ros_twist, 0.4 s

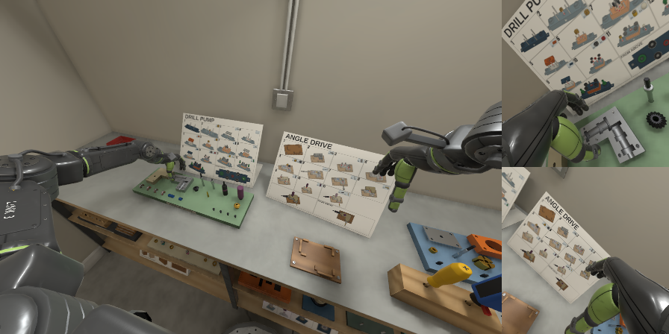R 457 -191 314, 0 0 -100, 100 0 0, 96, tips 15 -12 123, 21 106 124, 4 106 125, -13 107 122, -28 104 102. L 557 533 72, -1 0 -100, -100 -6 1, 63, tips 15 -8 124, 24 -86 126, 6 -86 125, -10 -40 66, -21 -39 60. Base. Head 18 40. Camera 104 27 601, 73 23 -64, 30 -95 0

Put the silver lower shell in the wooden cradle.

right_twist: {linear: {x: 0.000, y: 0.000, z: 0.000}, angular: {x: 0.00, y: 0.00, z: 0.00}}
right_gripper: {position: 0.096}
right_thumb: {thumb_x: 0.000, thumb_y: 0.000, thumb_z: 0.000}
right_index: {index_x: 0.000, index_y: 0.000, index_z: 0.000}
right_middle: {middle_x: 0.000, middle_y: 0.000, middle_z: 0.000}
right_ring: {ring_x: 0.000, ring_y: 0.000, ring_z: 0.000}
right_little: {little_x: 0.000, little_y: 0.000, little_z: 0.000}
left_twist: {linear: {x: -0.009, y: -0.006, z: -0.055}, angular: {x: 0.03, y: -0.04, z: -0.02}}
left_gripper: {position: 0.064}
left_thumb: {thumb_x: 0.000, thumb_y: 0.000, thumb_z: 0.000}
left_index: {index_x: 0.000, index_y: 0.000, index_z: 0.000}
left_middle: {middle_x: 0.000, middle_y: 0.000, middle_z: 0.000}
left_ring: {ring_x: 0.000, ring_y: 0.000, ring_z: 0.000}
left_little: {little_x: 0.000, little_y: 0.000, little_z: 0.000}
cmd_vel: {linear: {x: 0.000, y: 0.000}, angular: {z: 0.000}}
head: {pan: 0.00, tilt: 0.00}
